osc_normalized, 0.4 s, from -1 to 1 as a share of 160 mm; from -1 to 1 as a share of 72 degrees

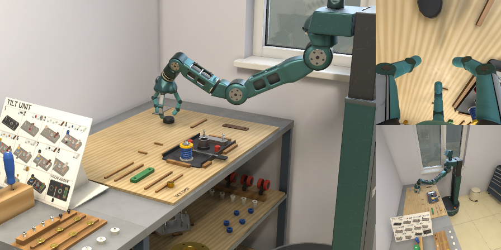R 680 135 882, 4 1 -100, -97 23 -4, 67, tips 0 -46 152, 34 20 152, -34 19 152. Base. Camera -613 2077 1629, 49 -81 -33, -85 -52 0

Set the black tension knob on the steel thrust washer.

[0.252, -0.512, -0.083, 0.005, -0.009, -0.078, 0.14, 0.000, 0.008, 0.008, 0.049, 0.031, 0.013, -0.050, 0.032, 0.017, 0.000, 0.000, 0.000]
